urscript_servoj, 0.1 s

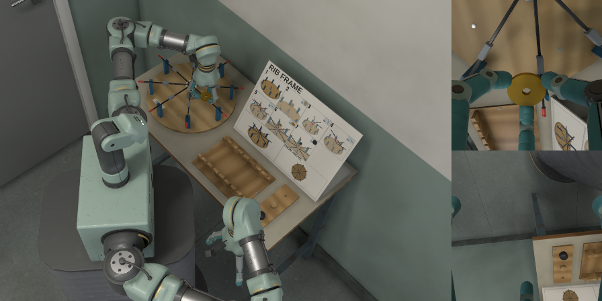R joints 93 35 -71 135 -119 128 147, 327 -131 226, 0 0 -100, 0 100 0, 142, tips 0 -82 147, 71 41 147, -71 41 147. L joints 80 99 -82 117 -123 105 45, 290 522 126, 0 -1 -100, 50 86 -1, 36, tips 0 26 146, 23 -13 146, -22 -13 146. Torso joints 323. Base. Camera 189 -698 1592, 9 55 -83, 100 -9 4
servoj([1.6246, 0.6078, -1.2418, 2.3616, -2.0830, 2.2425, 2.5616]) # right
rq_move(0) # right
set_thumb([0.000, -0.082, 0.147]) # right
set_index([0.071, 0.041, 0.147]) # right
set_middle([-0.071, 0.041, 0.147]) # right
servoj([1.3969, 1.7260, -1.4363, 2.0490, -2.1406, 1.8399, 0.7856]) # left
rq_move(191) # left
set_thumb([0.000, 0.026, 0.146]) # left
set_index([0.023, -0.013, 0.146]) # left
set_middle([-0.022, -0.013, 0.146]) # left
set_torso([0.323])
set_base([0.000, 0.000, 0.0000])

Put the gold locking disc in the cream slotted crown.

servoj([1.6241, 0.6082, -1.2430, 2.3611, -2.0842, 2.2420, 2.5607]) # right
servoj([1.4241, 1.8314, -1.4913, 1.9072, -2.1218, 1.8085, 0.5516]) # left
rq_move(218) # left
set_thumb([0.000, 0.017, 0.142]) # left
set_index([0.011, -0.007, 0.140]) # left
set_middle([-0.010, -0.006, 0.141]) # left
